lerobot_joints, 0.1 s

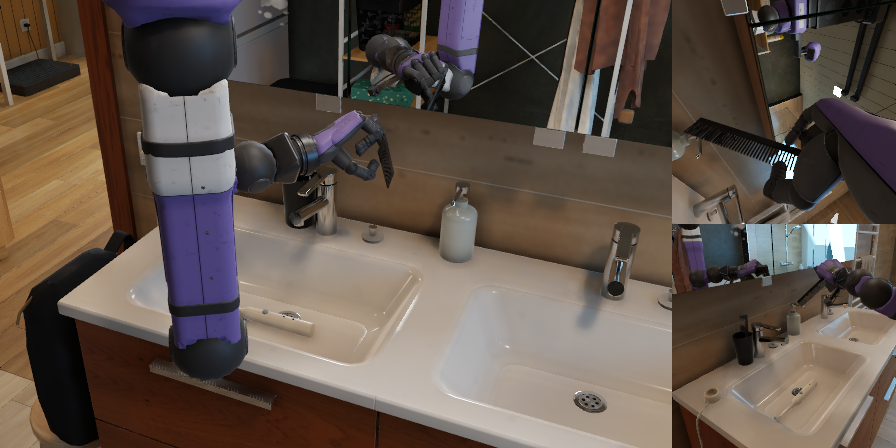R joints -123 -6 130 73 -9 -63, 71 429 1143, 74 46 -49, 3 71 71, 8, tips 18 27 105, 18 67 105, 7 33 70, -8 28 65, -17 31 57. Torso joints 542. Base. Camera 437 -610 1626, -35 80 -49, 92 40 1
{"j1.pos": -123.5, "j2.pos": -6.1, "j3.pos": 129.7, "j4.pos": 72.9, "j5.pos": -8.7, "j6.pos": -62.6, "grip.pos": 8, "thumb_x.pos": 17.7, "thumb_y.pos": 27.1, "thumb_z.pos": 104.9, "index_x.pos": 17.6, "index_y.pos": 66.6, "index_z.pos": 105.4, "middle_x.pos": 6.9, "middle_y.pos": 32.8, "middle_z.pos": 70.4, "ring_x.pos": -8.1, "ring_y.pos": 28.4, "ring_z.pos": 64.6, "little_x.pos": -17.0, "little_y.pos": 30.7, "little_z.pos": 57.1, "t1.pos": 541.6, "forward.pos": 0.0, "left.pos": 0.0, "turn_left.pos": 0.0}

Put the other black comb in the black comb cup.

{"j1.pos": -131.7, "j2.pos": -4.1, "j3.pos": 127.5, "j4.pos": 73.3, "j5.pos": -4.4, "j6.pos": -70.6, "grip.pos": 0, "thumb_x.pos": 17.8, "thumb_y.pos": 36.1, "thumb_z.pos": 101.4, "index_x.pos": 19.0, "index_y.pos": 56.9, "index_z.pos": 101.1, "middle_x.pos": 6.9, "middle_y.pos": 32.7, "middle_z.pos": 70.2, "ring_x.pos": -8.2, "ring_y.pos": 28.6, "ring_z.pos": 63.9, "little_x.pos": -16.0, "little_y.pos": 30.9, "little_z.pos": 58.4, "t1.pos": 541.6, "forward.pos": -0.2, "left.pos": 0.0, "turn_left.pos": 0.0}
